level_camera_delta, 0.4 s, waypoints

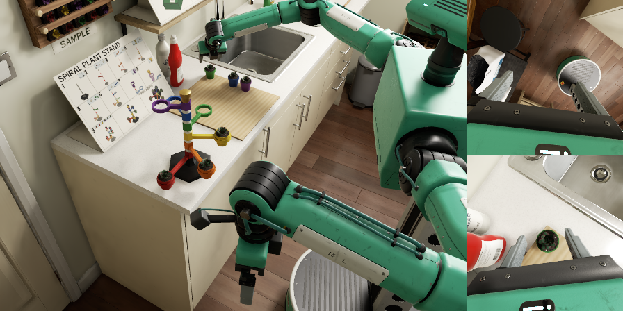R -81 879 1533, -14 84 53, 97 0 25, 68. L 49 644 384, 0 100 0, 18 0 98, 110. Base. Camera 979, 2 69 73, 100 -3 0

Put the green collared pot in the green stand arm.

R500543499500499500500 L500500500 B500500500
